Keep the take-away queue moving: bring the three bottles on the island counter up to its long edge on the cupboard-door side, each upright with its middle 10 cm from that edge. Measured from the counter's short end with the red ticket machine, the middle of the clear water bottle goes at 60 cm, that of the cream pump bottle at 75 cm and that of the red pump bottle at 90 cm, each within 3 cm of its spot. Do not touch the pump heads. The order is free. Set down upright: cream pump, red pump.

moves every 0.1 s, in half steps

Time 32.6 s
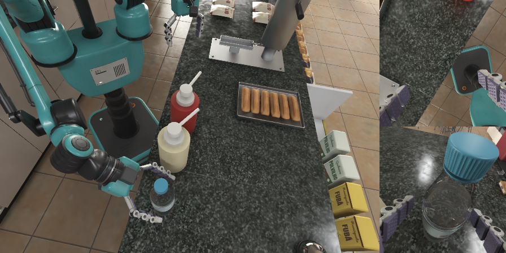C558 R495644281576561479473500404100e407545367 L507620423503600495415500448116e432517490

R484490505
R466484509
R438474519
R415464526
R396454531
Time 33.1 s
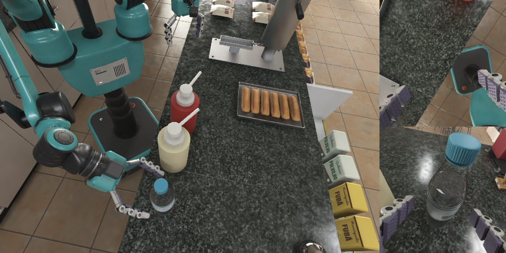C558 R485640284576561479473500404100e403540369 L507620423503600495415500448116e432517490

R386444534
R390436533
R402432529
R424440524
R444452517
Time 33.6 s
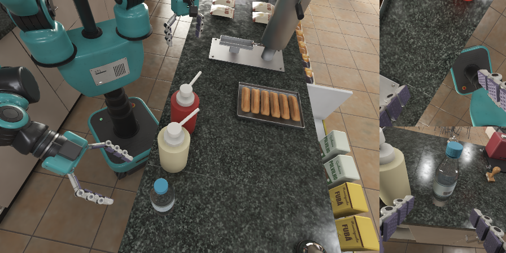C558 R465628290576561479473500404100e391529379 L507620423503600495415500448116e432517490

R468470511
hold
R493492504
hold
hold
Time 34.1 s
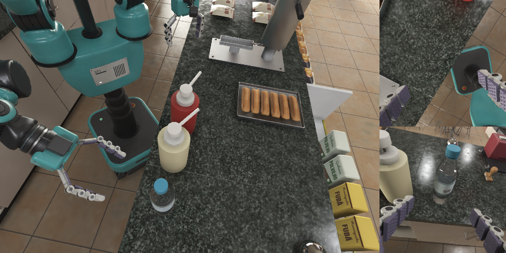C558 R462626290576561479473500404100e389527382 L507620422503600495415500448116e432517490

R500496503
hold
hold
hold
hold
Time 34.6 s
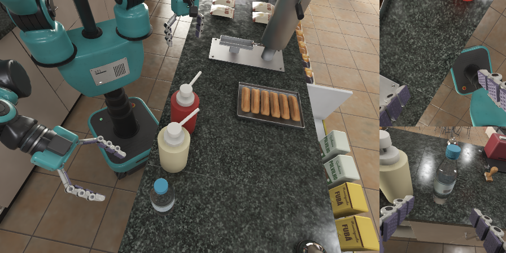C558 R462625290576561479473500404100e389527382 L507620422503600495415500448116e432517490

hold
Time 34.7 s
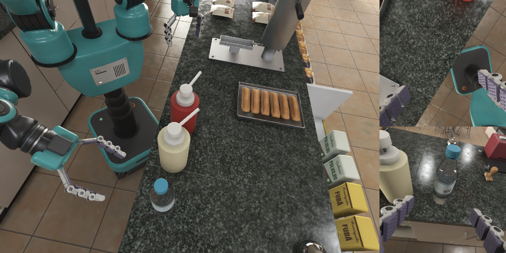C558 R462625290576561479473500404100e389527382 L507620423503600495415500448116e432517490

R500496503
done
